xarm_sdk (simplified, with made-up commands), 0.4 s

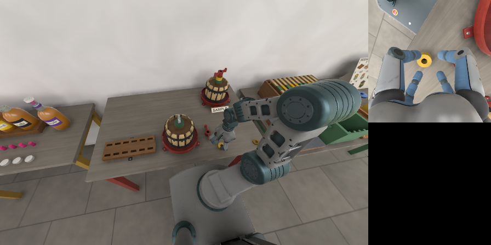R 308 -143 77, -1 0 -100, 99 -16 -1, 61, tips 0 -40 158, 40 0 157, 0 40 157, -40 0 157. Base. Head -12 54. Camera 12 148 759, 58 -12 -81, -21 -98 0
arm.set_servo_cartesian([307.6, -142.9, 77.1, -179.7, -0.1, 80.6])
arm.set_gripper_position(322)
arm.move_thumb(0.0, -39.9, 157.5)
arm.move_index(39.5, 0.0, 157.5)
arm.move_middle(0.0, 39.8, 157.5)
arm.move_ring(-39.9, 0.0, 157.4)
base.move(0.0, 0.0, 0.0)
head.move(-12.0, 54.0)

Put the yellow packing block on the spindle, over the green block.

arm.set_servo_cartesian([300.4, -163.4, 56.0, -179.9, 0.1, 80.5])
arm.set_gripper_position(324)
arm.move_thumb(0.0, -40.1, 157.6)
arm.move_index(39.9, 0.0, 157.6)
arm.move_middle(0.0, 40.1, 157.6)
arm.move_ring(-40.2, 0.0, 157.5)
base.move(0.1, 0.0, 0.0)
